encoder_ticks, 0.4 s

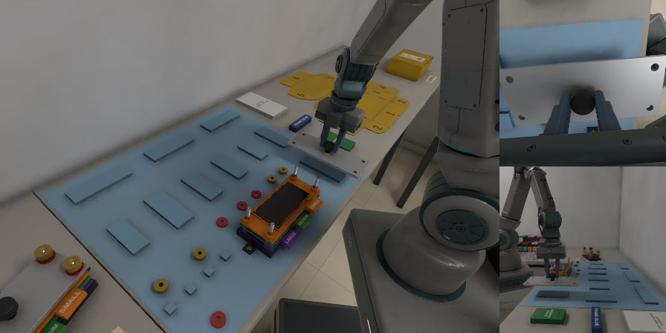R joints 29 18 -42 132 20 37 37, 201 -327 89, 0 0 -100, -84 55 0, 29. Torso joints 470. Base. Camera 412 360 543, 0 -77 -63, -99 -7 9
2377,2251,1565,3547,2281,2466,2464,29,470,0,0,2048

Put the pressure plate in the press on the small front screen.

2233,2098,1577,3583,2100,2524,2461,18,470,0,0,2048
